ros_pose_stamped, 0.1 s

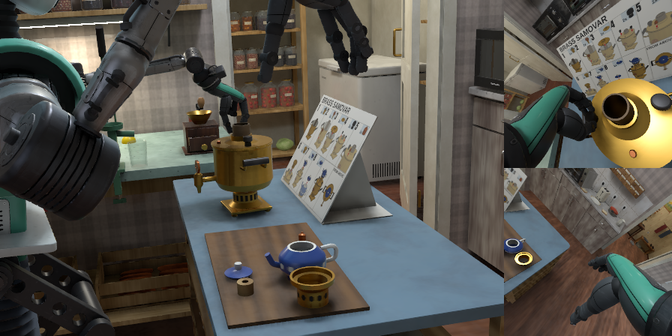R 366 -470 467, 1 0 -100, 100 1 1, 96, tips 15 -12 123, 21 106 124, 4 106 125, -13 107 122, -28 104 102. L 622 409 219, 0 0 -100, -98 -17 0, 15, tips 15 -32 124, 24 -62 125, 6 -62 125, -10 -41 57, -21 -40 52. Base. Camera -4 -1128 546, 39 88 -26, 91 -41 -5
right_pose: {position: {x: 0.3663, y: -0.4702, z: 0.4673}, orientation: {x: 0.704, y: 0.710, z: 0.003, w: 0.001}}
right_gripper: {position: 0.0960}
right_thumb: {thumb_x: 0.0149, thumb_y: -0.0120, thumb_z: 0.1231}
right_index: {index_x: 0.0211, index_y: 0.1056, index_z: 0.1242}
right_middle: {middle_x: 0.0039, middle_y: 0.1063, middle_z: 0.1253}
right_ring: {ring_x: -0.0126, ring_y: 0.1067, ring_z: 0.1216}
right_little: {little_x: -0.0282, little_y: 0.1044, little_z: 0.1022}
left_pose: {position: {x: 0.6218, y: 0.4091, z: 0.2189}, orientation: {x: 0.766, y: -0.642, z: -0.002, w: 0.001}}
left_gripper: {position: 0.0154}
left_thumb: {thumb_x: 0.0152, thumb_y: -0.0315, thumb_z: 0.1240}
left_index: {index_x: 0.0244, index_y: -0.0616, index_z: 0.1249}
left_middle: {middle_x: 0.0064, middle_y: -0.0623, middle_z: 0.1250}
left_ring: {ring_x: -0.0098, ring_y: -0.0407, ring_z: 0.0571}
left_little: {little_x: -0.0212, little_y: -0.0403, little_z: 0.0519}
base: {forward: 0.0000, left: 0.0000, turn_left: 0.000}

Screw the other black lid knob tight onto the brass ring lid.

right_pose: {position: {x: 0.3660, y: -0.4701, z: 0.4675}, orientation: {x: 0.704, y: 0.710, z: 0.003, w: 0.001}}
left_pose: {position: {x: 0.6205, y: 0.4099, z: 0.2185}, orientation: {x: 0.775, y: -0.632, z: -0.002, w: 0.001}}
left_gripper: {position: 0.0007}
left_thumb: {thumb_x: 0.0174, thumb_y: -0.0531, thumb_z: 0.1160}
left_index: {index_x: 0.0223, index_y: -0.0510, index_z: 0.1212}
left_middle: {middle_x: 0.0055, middle_y: -0.0520, middle_z: 0.1204}
left_ring: {ring_x: -0.0104, ring_y: -0.0411, ring_z: 0.0562}
left_little: {little_x: -0.0210, little_y: -0.0407, little_z: 0.0516}
base: {forward: 0.0000, left: 0.0001, turn_left: 0.001}
